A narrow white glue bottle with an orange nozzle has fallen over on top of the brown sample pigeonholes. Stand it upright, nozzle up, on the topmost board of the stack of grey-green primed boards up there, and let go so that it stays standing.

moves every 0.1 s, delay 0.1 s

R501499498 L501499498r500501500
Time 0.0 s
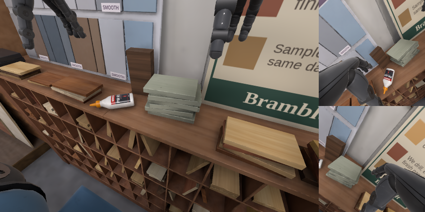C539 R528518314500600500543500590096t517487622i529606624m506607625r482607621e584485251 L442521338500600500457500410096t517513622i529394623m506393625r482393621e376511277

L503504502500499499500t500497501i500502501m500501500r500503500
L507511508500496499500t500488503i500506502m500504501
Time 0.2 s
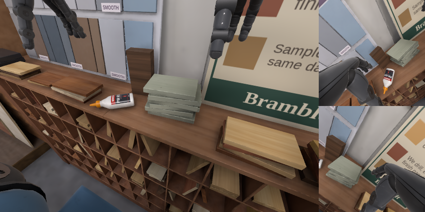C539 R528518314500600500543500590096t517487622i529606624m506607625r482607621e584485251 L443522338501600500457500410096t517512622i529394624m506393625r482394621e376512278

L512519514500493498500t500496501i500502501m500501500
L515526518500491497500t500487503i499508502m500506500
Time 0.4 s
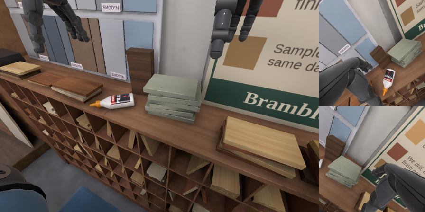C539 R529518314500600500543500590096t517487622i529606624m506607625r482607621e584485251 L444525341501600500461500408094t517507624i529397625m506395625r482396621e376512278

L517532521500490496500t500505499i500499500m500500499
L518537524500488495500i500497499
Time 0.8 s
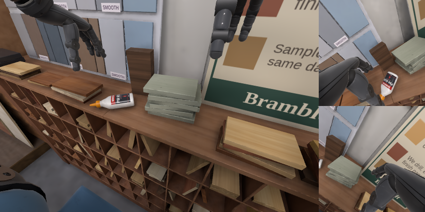C539 R528518314500600500543500590096t517487622i529606624m506607625r482607621e584485251 L453542352509600500479502402095t517509623i529399625m506396624r482396621e380509284

L516541521500483493500
L514541517500483493500
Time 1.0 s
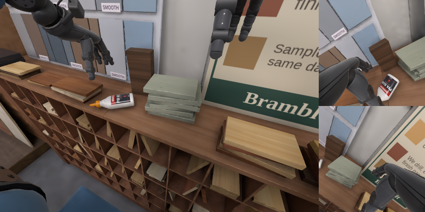C539 R528518314500600500543500590096t517487622i529606624m506607625r482607621e584485251 L456552358514599501492502400096t517510623i529398625m506396625r482396621e382507288

L511538513500483493500
L508535509500483493500
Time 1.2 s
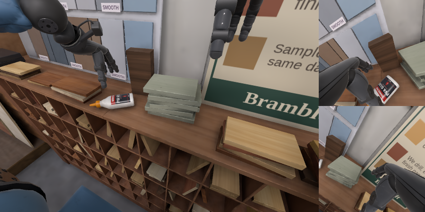C539 R528518314500600500543500590096t517487622i529606624m506607625r482607621e584485251 L459561361519598502505501400096t517510623i529398625m506396625r482396621e385506292

L505528505500485494500
L502521502500488495500
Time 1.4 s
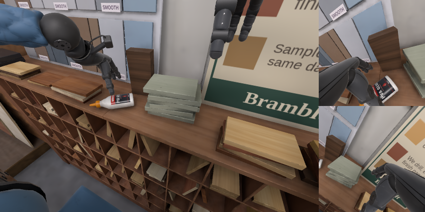C539 R528518314500600500543500590096t517487622i529606624m506607625r482607621e584485251 L460566362522598504514500401096t517510623i529398625m506396625r482396621e386506294

L501513499500492497500
hold
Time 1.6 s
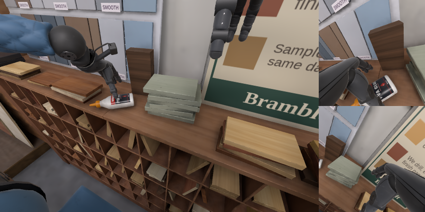C539 R528518314500600500543500590096t517487622i529606624m506607625r482607621e584485251 L460571363525597505522500402096t517510623i529398625m506396625r482396621e387506296

hold
hold
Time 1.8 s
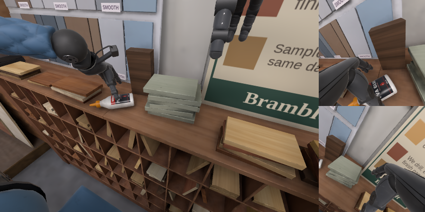C539 R528518314500600500543500590096t517487622i529606624m506607625r482607621e584485251 L460571363525597506523500403096t517510623i529398625m506396625r482396621e388506297

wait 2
L501497497
hold
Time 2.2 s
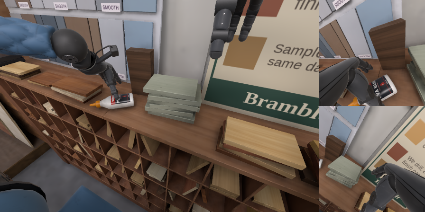C539 R528518314500600500543500590096t517487622i529606624m506607625r482607621e584485251 L460571363525597506523500403096t517510623i529398625m506396625r482396621e388506297

hold
hold
L500510498t500492501i500504500m500505500r500505500
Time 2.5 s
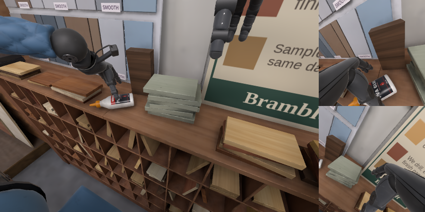C539 R528518314500600500543500590096t517487622i529606624m506607625r482607621e584485251 L461571363525597506523500403096t517510623i529398625m506396625r482396621e388506297

L500521498i500504500
L501525498i500503499m500505500r500505500
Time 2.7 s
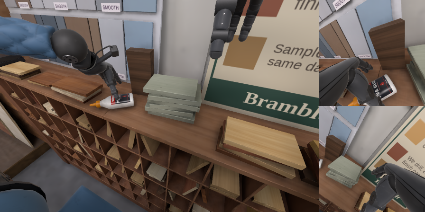C539 R528518314500600500543500590096t517487622i529606624m506607625r482607621e584485251 L460573363525597506523500403094t517508623i528400625m506397625r482397621e388507298

L501523499t500496500m500505500r500505500
L500518498t500497500i500498498m500505500r500505500
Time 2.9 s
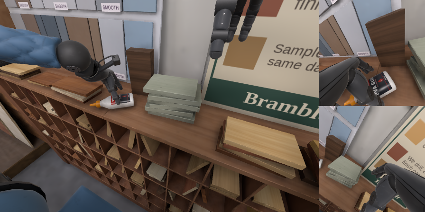C539 R528518314500600500543500590096t517487622i529606624m506607625r482607621e584485251 L461578363525597506523500403083t517502624i528404627m506401625r483401621e388509300

L500511498t500496500i500502499m500505500r500505500
L501505498t500496500i500505500m500505500r500505500
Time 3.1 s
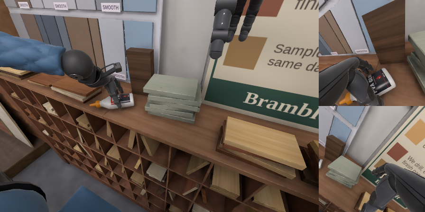C539 R528518314500600500543500590096t517487622i529606624m506607625r482607621e584485251 L460583363525597506523500403081t517500624i528403625m506404625r483404621e388511302

Lt500496500m500505500r500505500
Lt500496500i499505500m500505500r500505500
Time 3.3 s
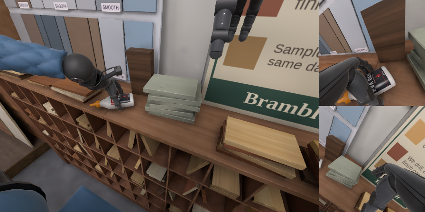C539 R528518314500600500543500590096t517487622i529606624m506607625r482607621e584485251 L461585363525597506523500403076t517498624i528406625m506407625r483407621e388512302

Lt500496500i500505500m500505500r500505500
Lt500496500i500505500m500505500r500505500
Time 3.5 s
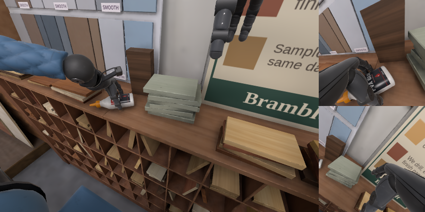C539 R528518314500600500543500590096t517487622i529606624m506607625r482607621e584485251 L461585363525597506523500403071t517496624i528408625m506410625r484410621e388512303

Lt500497500i500505500m500505500r500505500
L500498498t500497500i500505500m500505500r500505500
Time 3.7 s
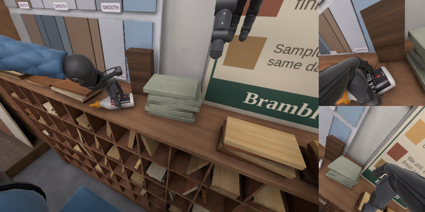C539 R528518314500600500543500590096t517487622i529606624m506607625r482607621e584485251 L461585363525597506523500403065t517494624i527412625m506412625r484413621e388512302

Lt500501500i500505500m500499500r500505500
Lt500498500i500501500m500501500r500501500
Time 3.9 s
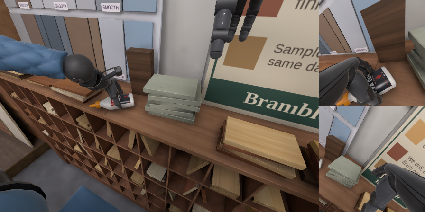C539 R528518314500600500543500590096t517487622i529606624m506607625r482607621e584485251 L460585363525597506523500403062t517494624i527415625m506415625r484416621e388512302

Lt500490500i500504500m500502500r500501500
Lt500482499i500507500m500505499r500501500
Lt501480498i499509499m500505499r500502500
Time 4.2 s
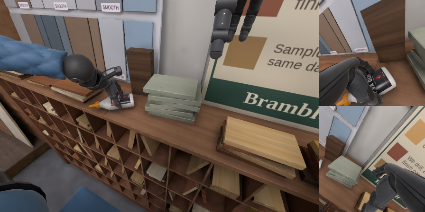C539 R528518314500600500543500590096t517487622i529606624m506607625r482607621e584485251 L460585363525597506523500403061t517493624i527415625m506415625r484416621e388512302

Lt501481498i499511499m500507499r500503500
Lt501481498
L501496498501500500500m500507499
L501489498504503502500
